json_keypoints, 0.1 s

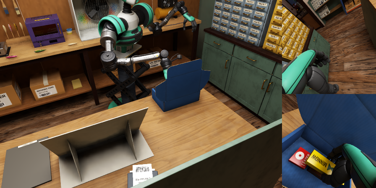R 580 -315 877, -1 -4 -100, 83 -56 2, 35, tips 15 18 124, 21 67 126, 4 68 125, -13 68 122, -27 90 109. L 383 423 1001, 0 1 -100, -99 14 0, 68, tips 15 -5 124, 21 -88 126, 4 -88 125, -13 -89 122, -26 -87 110. Base. Camera 987 -1255 1584, -46 67 -58, 85 53 -6
{"right": {"points": [581.3, -309.9, 997.1, 557.6, -299.1, 876.7, 603.0, -330.1, 877.6], "thumb": [14.6, 17.7, 124.2], "index": [21.0, 67.3, 125.6], "middle": [3.9, 67.9, 124.8], "ring": [-12.8, 67.6, 121.7], "little": [-27.4, 90.2, 108.9]}, "left": {"points": [382.3, 422.4, 1121.3, 339.2, 429.2, 1001.3, 425.9, 416.8, 1001.4], "thumb": [14.7, -5.4, 124.3], "index": [20.6, -87.7, 125.6], "middle": [3.8, -88.3, 124.9], "ring": [-12.7, -88.8, 121.7], "little": [-26.4, -86.9, 109.8]}, "base": [0.0, 0.0, 0.000]}

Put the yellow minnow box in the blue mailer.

{"right": {"points": [580.9, -311.7, 976.0, 564.2, -305.3, 855.7, 597.3, -327.7, 856.5], "thumb": [15.2, 32.5, 121.4], "index": [20.7, 58.2, 123.4], "middle": [4.0, 65.7, 123.7], "ring": [-12.6, 65.6, 121.3], "little": [-27.2, 90.4, 108.9]}, "left": {"points": [382.3, 422.3, 1121.5, 338.9, 429.1, 1001.4, 426.0, 416.7, 1001.6], "thumb": [14.8, -5.1, 124.3], "index": [20.5, -87.9, 125.6], "middle": [3.8, -88.4, 124.9], "ring": [-12.7, -88.9, 121.7], "little": [-27.3, -90.5, 108.4]}}
